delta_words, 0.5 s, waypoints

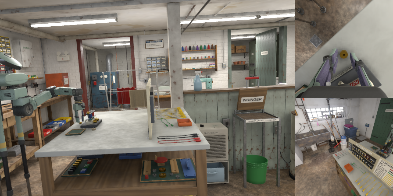R -611 422 1956, 0 100 0, 67 0 74, 36. Base. Camera 1316, -1 13 99, 100 6 0

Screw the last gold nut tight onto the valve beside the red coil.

R down 10
